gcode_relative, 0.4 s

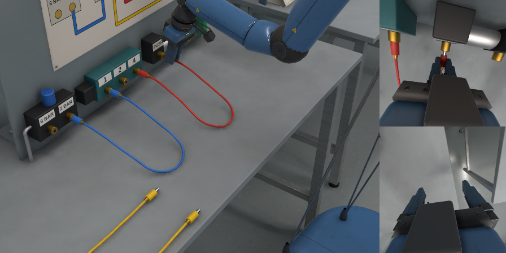R 580 -241 134, 9 0 -100, 0 -100 0, 94. L 620 217 92, 30 3 -95, 8 -100 0, 15. Base. Camera -361 1274 955, 52 -60 -61, -76 -65 -1

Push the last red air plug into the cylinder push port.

T2 G91 G1 X16.3 Y0.9 Z0.3 A0.0 B-0.2 C0.0 S0.0
M100 (base) -0.4 0.0 0.0
